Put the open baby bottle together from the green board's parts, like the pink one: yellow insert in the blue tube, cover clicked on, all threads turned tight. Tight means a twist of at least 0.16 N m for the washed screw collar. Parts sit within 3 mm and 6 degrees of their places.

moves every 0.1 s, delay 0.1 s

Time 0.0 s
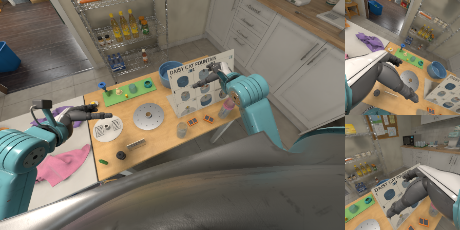C560 R531595349439568542556498583096t515488623i521606624m504606625e581606259 L440597310565553553575459448096t515512623i521394624m504394625e403599213 E482561

hold
B500501497
B501502488
B503504475
B504506463
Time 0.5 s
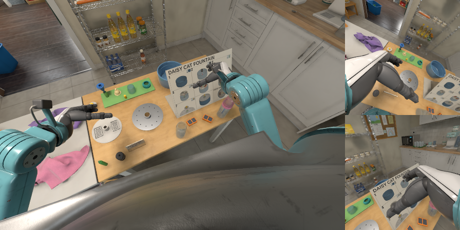C560 R531595349439568542556498583096t515488623i521606624m504606625e581606260 L440597310565553553575460448096t515512623i521394624m504394625e404599212 E482561

B505508453
B507510444
B508511436
B508512431
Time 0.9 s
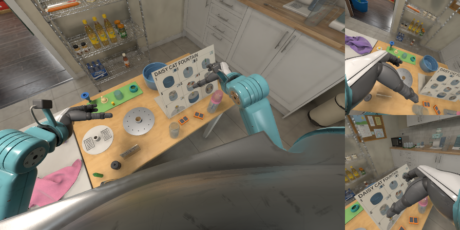C560 R531595349439568542555498583096t515488623i521606624m504606625e581606261 L440597310565554553575460448096t515512623i521394624m504394625e404599211 E482561

B508512428
B509512426
B509512426
B508512429
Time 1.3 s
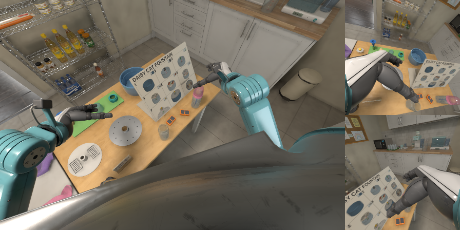C560 R531595349439568542555498583096t515488623i521606624m504606625e581606262 L440597310565554553575460448096t515512623i521394624m504394625e405599210 E482561

B507511434
B507510440
B506509448
B505508458
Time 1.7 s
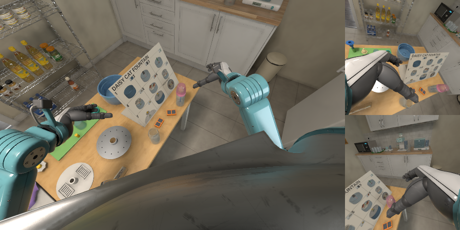C560 R531595349439568542555498583096t515488623i521606624m504606625e581606261 L440597310565554553575460448096t515512623i521394624m504394625e404599211 E482561

B503506469
B502503481
hold
hold
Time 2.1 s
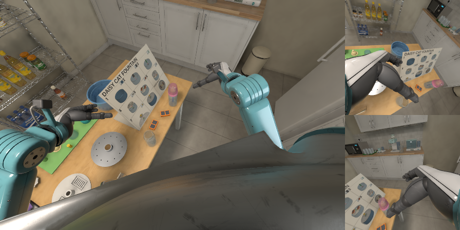C560 R531595349439568542555498583096t515488623i521606624m504606625e581606260 L440597310565553553575459448096t515512623i521394624m504394625e404599213 E482561

hold
hold
hold
hold
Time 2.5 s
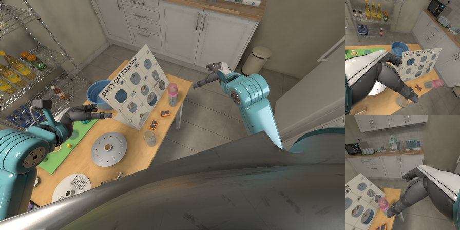C560 R531595349439568542555498583096t515488623i521606624m504606625e581606259 L440597310565553553575459448096t515512623i521394624m504394625e403599213 E482561

hold
R500504500e491507496 L500504500e507508500
R500511500e481516493 L500511500e514519500
R500519500e478524492 L500518500e519528501
R500524501e470528489 L500524501e532537500
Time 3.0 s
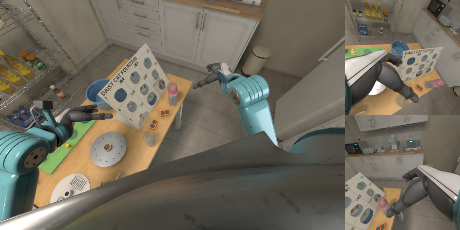C560 R531595349439568542555498583096t515488623i521606624m504606625e578606257 L440597310566554553575459448096t515512623i521394624m504394625e406599213 E482561

R499528501e461528486 L500529502499500500500e529535499
R499528501499500500500e472525490 L500529501e514527499
R499526501e489522497 L499526501499500500500e503522500
R500524501499500499500e497521501 L499524501499500499500e500521501
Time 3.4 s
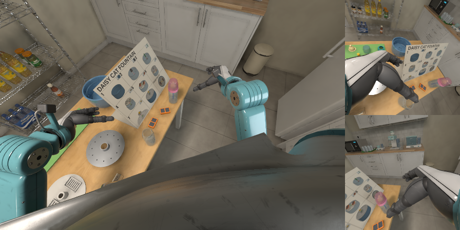C560 R532598348439568541555499583096t515488623i521606624m504606625e566608251 L440600309566554553575459449096t515512623i521394624m504394625e417604211 E482561

R501525501e499521501 L500524502499500499500e500521501
R500525501499500500500e500521501 L500525501499500500500e500521501
R499525501498500500500e500521502 L500524501499500500500e499521502
R499524502e499521503 L500524501499500499500e499521502
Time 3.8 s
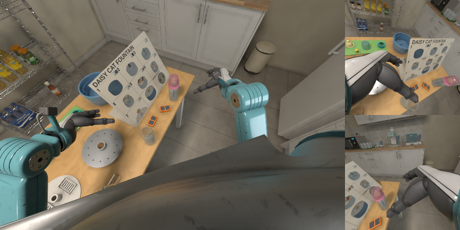C560 R532600346440569540555500583096t515488623i521606624m504606625e566608249 L441601307566554552575457449096t515512623i521394624m504394625e417604209 E482561

R500523502499500499500e499521503 L500522501499500499500e499521503
R500517501e499521505 L500517501499500500500e498520506
R500508500e500512504 L500508501e498512505
hold
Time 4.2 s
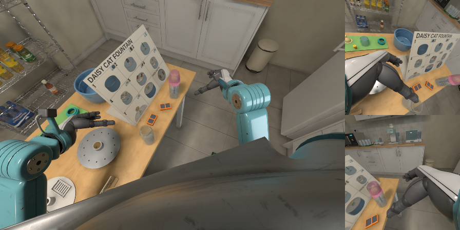C560 R533599344440570539555501583096t515488623i521606624m504606625e566609248 L441601306566555551575456450096t515512623i521394624m504394625e417604208 E482561

hold
hold
hold
hold
E512497
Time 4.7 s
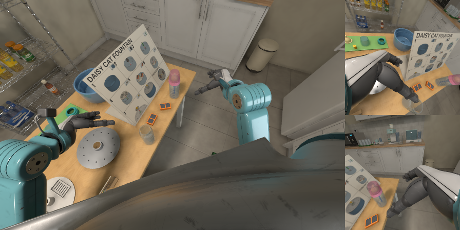C560 R533599344440570539555500583096t515488623i521606624m504606625e566609248 L441601306566555551575456450096t515512623i521394624m504394625e417605208 E482561

E538490
E571481
E602473
E624467
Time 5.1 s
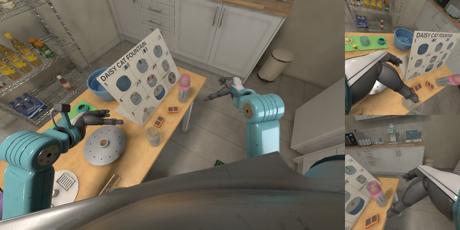C558 R548600338446570547566501575096t515488623i521606624m504606625e567610238 L452601312573555541567456440096t515512623i521394624m504394625e414605219 E490559

E635464
E632465
E616469
E587477
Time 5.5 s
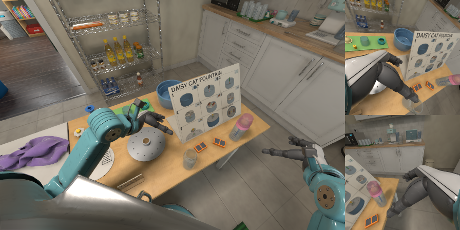C549 R596602295480570568596501528096t515488623i521606624m504606625e559612200 L501604324584555496524456413096t515512623i521394624m504394625e419608266 E522550

E552486
hold
hold
hold
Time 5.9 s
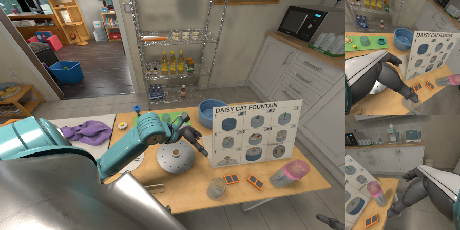C545 R610604262501570571600501498096t515488623i521606624m504606625e546614183 L528605319579555471497456410096t515512623i521394624m504394625e433609288 E540545

hold
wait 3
Li499500500m500507500
Li497500500m500533494
Li495500500m501556473
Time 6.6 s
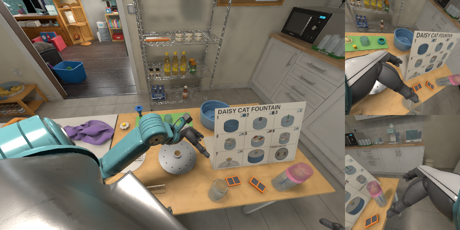C544 R610604261502570571600501497096t515488623i521606624m504606625e546614183 L529605319578555470497456410096t515512623i521394624m504398625e434609288 E540545

Li495500500m502552456
Lm502530459
hold
Lm500502492
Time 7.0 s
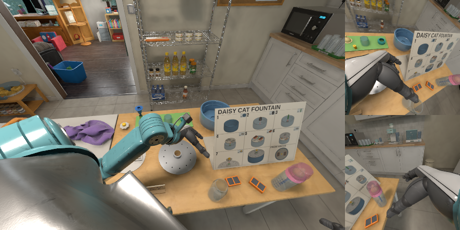C544 R610604261502570571600501497096t515488623i521606624m504606625e546614183 L529605319578555470497456410072t515512623i515395624m506455582e434609288 E540545

Lm500501495
hold
L498501502t500497501i500508502
L489503511501498502500t500492502i500514502
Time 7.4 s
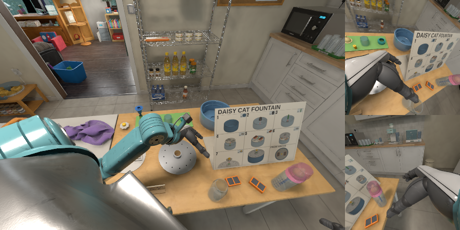C544 R610604261502570571600501497096t515488623i521606624m504606625e546614183 L529605319578555470497456410071t515512623i515395624m506457575e434609288 E540545

L478505520503495504500t500489501i500516497
L468506528505493505500t500489500i500512494
L461506533506492506500t500490498i500510487
L459506535506491507500t500491493i501511485
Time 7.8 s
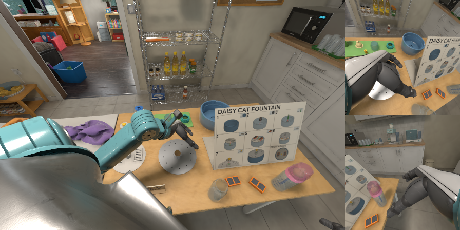C544 R610604261502570571600501497096t515488623i521606624m504606625e546614183 L518608329577561479506461408050t515500624i515414621m506457575e427607288 E540545

R498502501t500502501i500498501m500497500 L459507536506491508500t500488487i501511489
R489508502502498500500t500505501i500495501m500495500e498497482 L459507536506490508500t500489484i500503494e478487501
R477515504504495500500t500504501m500495500e497493463 L459506536505490509500t501489488i500502499e480487502
R466520504506492500500t500504501i500497501m500499500e495487452 L459505536505490509500t499500500i500503499e484488503
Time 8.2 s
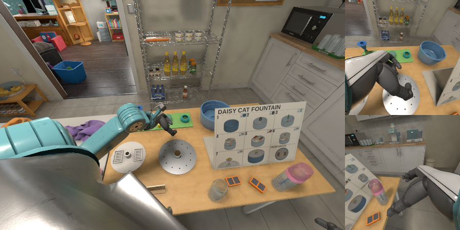C544 R607606262500569572600501499096t515491624i521602625m504603625e545613180 L500611345571570495523470407030t516486610i516424608m506457575e416601288 E540545

R459524505507491501500t500506501i500497501m500499500e488484454 L460504536505490509500t499499504i501507499m500500498
R456527506508490501500t500502500i500498500m500498500e478484463 L459504536504490509500t500498498i500502500m500500499
R455528506508490501500t500505501i500497500e478484471 L458504536503490509500t501497495
R455527506508490501500t500510502i500494501m500496501e486485474 L459504536503489510500t501499495m500500501
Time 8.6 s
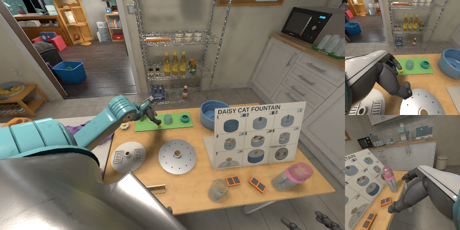C544 R589616265490561579599501513088t515496625i521598626m504601625e540608162 L482613361561579509539480410025t516483610i517429607m506457574e410596290 E540545

R456527506508489502500t500498500i500501500m500499500 L460503536503489510500t500499498
R456528507508489502500 L460503536503489510500t500498499i500502499
R456528507507490502500i500504499 L459504536502489510500t500494499i501505498m500500497
R458526508507491502500t500497499 L459504536502489510500t500499500i500501500m500499500e498490515
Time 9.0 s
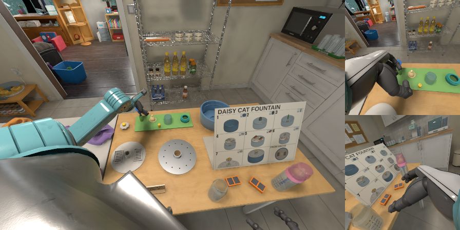C544 R569628268476552582596500528088t515496625i521598626m504599625e533602153 L464615377547586520555490417023t516481606i517428607m506457574e407593294 E540545

R463525510506491502500 L462504535502489509500t501499501i500498501e498490516
R471523512504493502500 L470508529501491508500m500500502
R480519514503496501500 L479511523500493506500
R488513513 L489512514500496504500
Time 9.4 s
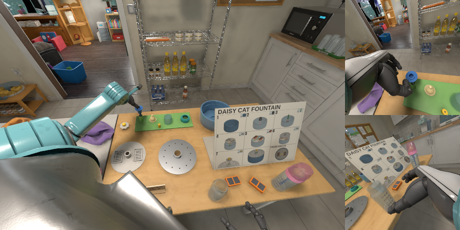C544 R554638272466544583593500538090t515494625i521599626m504599625e529602155 L449618391533590527567498425022t517479607i517428608m506456574e407589300 E540545

R494508509 L497510506
R498503505 L500505501
L501502500
hold
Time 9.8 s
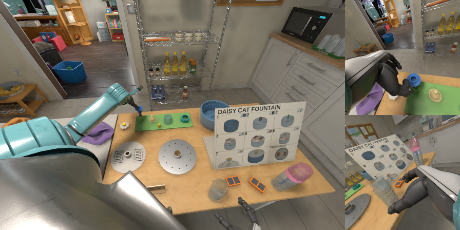C544 R552641276465544583592500539090t515494624i521599626m504599625e527604159 L447621394530591528568500427022t517479607i517427608m506457575e409590302 E540545

hold
hold
R497504508t500505500i500496500m500495500 L503505502t500499500i500501500
R494507517 L506511504t500497499i500503499m500500498
R492508523i500496500m500495500 L509516507i500502500m500500499
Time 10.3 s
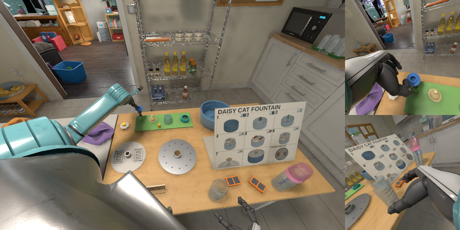C544 R551641277465544583592500539088t515495625i521598626m504598625e527604161 L448622394530591528568500427022t517479607i517427608m506457575e409590302 E540545

R491508524t500504500i500496500m500495500 L510517507t500499499
R491506521t500504500i500496500 L508516506t500497499i500502499m500500499
R491505518t500504500i500496500m500495500 L506515504t500501500i500501500m500500501
R494503514t500504500i500496500m500495500e498503513 L504511502t500499500i501503499m501500500
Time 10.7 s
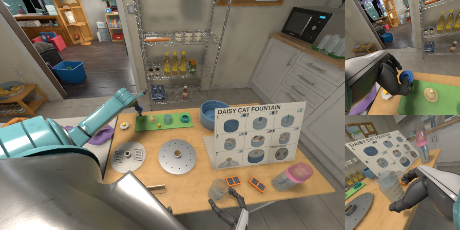C544 R548645287465544583592500539076t515501625i521593626m504592625e523607170 L451629397530591528568500427018t517476606i517430607m506457573e413593304 E540545

R496502509t500504500i500496500m500495500e502503508 L502507501t500500501i500501501m500500501
R499501504t500504500i500496500m500495500e501501503 Lt500499500i500501500
Rt500504500i500496500m500495500 Lt500497500i500503500m500500497
Rt500504500i500496500m500495500 Lt500496499
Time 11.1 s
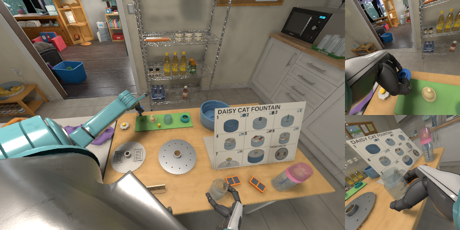C544 R546646291465544583592500539066t515506625i521588626m504586625e522608174 L452632398530591528568500427016t518475606i517432607m506457574e415594304 E540545

Rt500504500i500496500m500495500
Rt500504500i500496500m500495500 Li500503499m500500497
Rt500504500i500496500m500495500 Lt499498500m500500497
Rt500504500i500495500m500499500 Lt500498500m500500497
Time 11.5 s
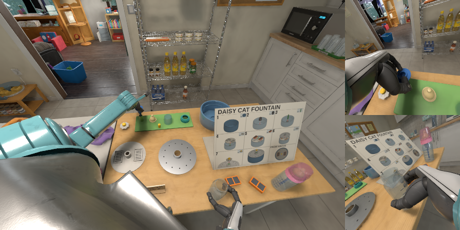C544 R546646291465544583592500539057t515510625i521583626m504580625e522608174 L453632398530591528568500427011t518472605i518434607m506457571e415594304 E540545

Rt500499500i500495500 Lt500497500i501503500m500500497
Ri500495500m500501500 Lt500497500m500500497
Rt500503500i500499500m500498500 Li501504499m500500497
Rt500509499i500497499m500497499 L499501500t500496499i500504499m500500497
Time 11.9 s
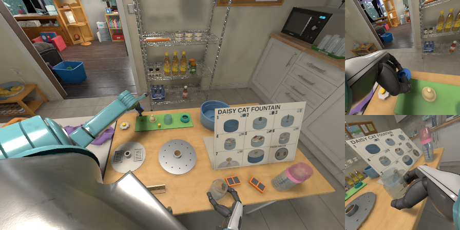C544 R546646291465544583592500539055t515509625i521579626m504580626e522608174 L453632398530591528568500427011t518471606i518435607m506456567e415594304 E540545

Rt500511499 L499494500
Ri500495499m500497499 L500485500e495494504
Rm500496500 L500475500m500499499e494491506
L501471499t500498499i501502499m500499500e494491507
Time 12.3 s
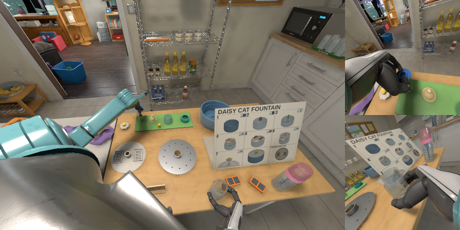C544 R546646291465544583592500539053t515512624i521579625m504580625e522608174 L453629397530591528568500427011t518471606i517435608m506456564e414593305 E540545

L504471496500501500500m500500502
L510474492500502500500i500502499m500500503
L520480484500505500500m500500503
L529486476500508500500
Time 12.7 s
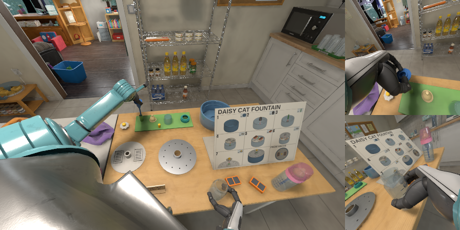C544 R546646291465544583592500539053t515511624i521579625m504579626e522608174 L455617396530591528567500426011t518471606i518435608m506456565e412590307 E540545

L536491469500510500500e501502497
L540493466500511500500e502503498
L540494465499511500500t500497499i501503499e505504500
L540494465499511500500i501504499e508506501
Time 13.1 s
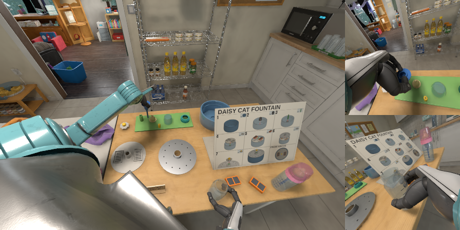C544 R546646291465544583592500539053t515512624i521579625m504579626e522608174 L469612383534591524557501418011t518471606i517435608m506456567e413591306 E540545

L540494464499512499500m500500499e510506502
L540494463499512499500t500496498m500500498e513507503
L539494464500511500500i500504498m500500497e516508505
L539494464500511500500t500495498i500505498e520509506
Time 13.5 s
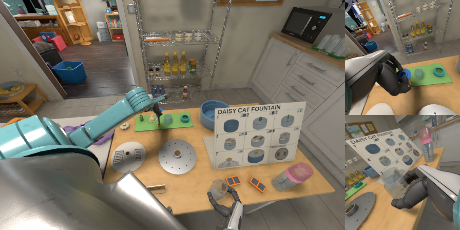C544 R546646291465544583592500539053t515511624i521579625m504579626e522608174 L486609367538591517542500409011t518471606i518435608m506456566e417594307 E540545

L541494466499511500500t500497499i500504499e525510507
L542493468499511500500t500498499i501503499m500500501e531510508
L544493469499512500500m500500503e535511507
L544494469500511499500e537510506
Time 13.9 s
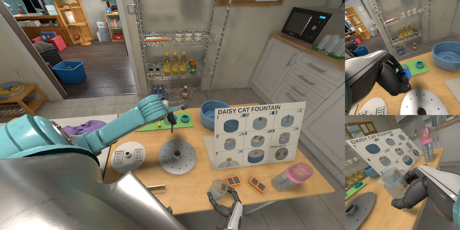C544 R546646291465544583592500539053t515511624i521579625m504579626e522608174 L504607352539591511527500404011t518471606i517435608m506456564e428598310 E540545

L543494468500511499500
L541494465499511500500
L538494462499510500500
L535494461500510500500
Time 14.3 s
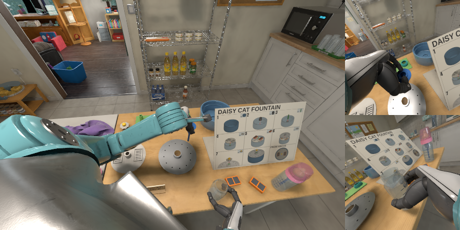C544 R546646291465544583592500538053t515511624i521579625m504579626e522608174 L522604338541591505511500401011t518471606i518435608m506456567e445602311 E540545

L531495460500510500500e533504495
L528495459499510499500i500503499m500500501e535511478
L525495458499510499500e537520453
L523495456499511500500e534518446
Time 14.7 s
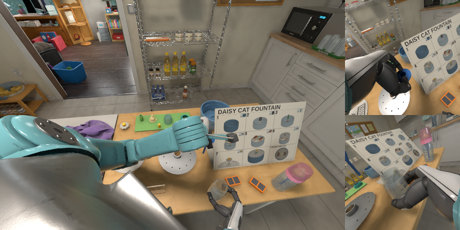C544 R546646291465544583592500538053t515511624i521579625m504579626e522608174 L536601320541591499497500400011t518471606i518435608m506456567e461605306 E540545

L519495459500513500500e523508463
L514496465500514500500
Rt501508500m500496499 L509497472500516500500
L506498477500518499500
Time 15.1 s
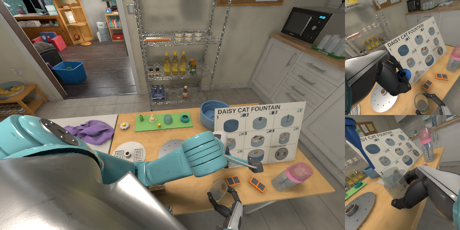C544 R546646291465544583592500539053t515511624i521579625m504579626e522608174 L544599303540591491478500402011t518471606i518435608m506456568e471610290 E540545

L504503481499517499500
L503509484499515500500
L502519490500510500500
L501528495500505500500
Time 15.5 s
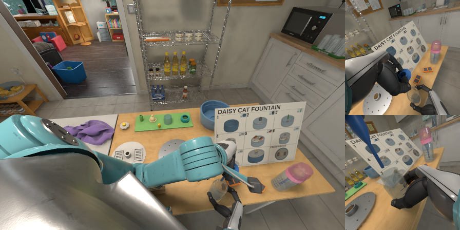C544 R546646291465544583592500539053t516511624i521579625m504579625e522608174 L546601293537591481455499411011t518471606i518435608m506456568e469611290 E540545

L500534498e470504497
L500536499e471502497
L499534499e475502496
L499529500
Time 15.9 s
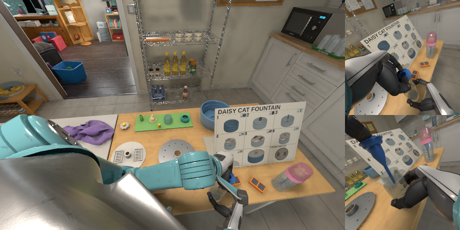C544 R546646291465544583592500539053t516511624i521579625m504579625e523608174 L547614292536591479451499413011t518471606i518435608m506456568e457612289 E540545

L500520500
L500512500
L500506500
hold
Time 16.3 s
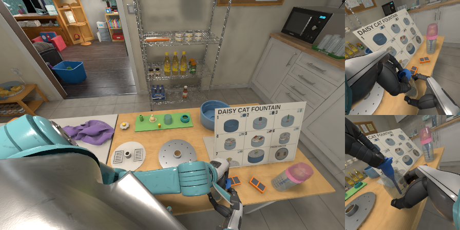C544 R546646291465544583592500539053t516511625i521579625m504579625e522608174 L546623292536591479451499413011t518471606i518435608m506456568e451613287 E540545

hold
L499501499
L499504498
L498508498
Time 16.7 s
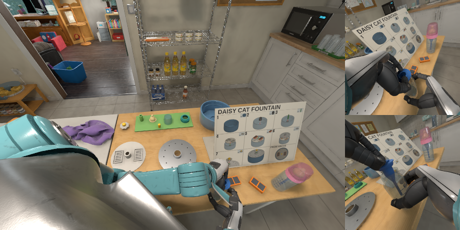C544 R546646291465544583592500539053t516511625i521579625m504579625e522608174 L546624292536591479451499413011t518471606i518435608m506456568e451613287 E540545

L498510499
L499511500
L500510500
L500508500
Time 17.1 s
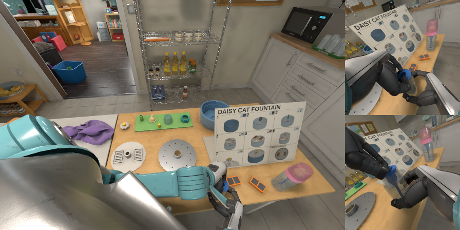C544 R546646291465544583592500539053t516511625i521579625m504579625e522608174 L546629291536591479451499413011t518471606i518435608m506456568e448613286 E540545

Li500502499
Lt500499500i500501500
L500502500t500501500i500499500
Lt500502500
Lt500502500i500497500
Lt499503501i499496501
Lt499503501
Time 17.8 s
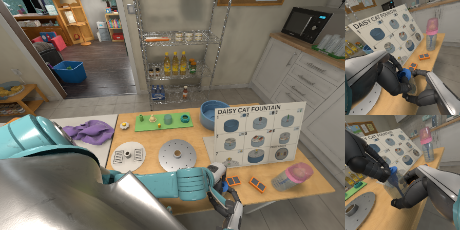C544 R546646291465544583592500539053t516511625i521579625m504579625e522608174 L546630291536591480451500413012t518472606i518435607m506456568e448613286 E540545

L500500500t499504500i499496501
L498494501t499507501i499493501m500500503
L495488503500499500500t499507500i499493500m500501505
L491485508500496499500t499503500i499497500m500501505
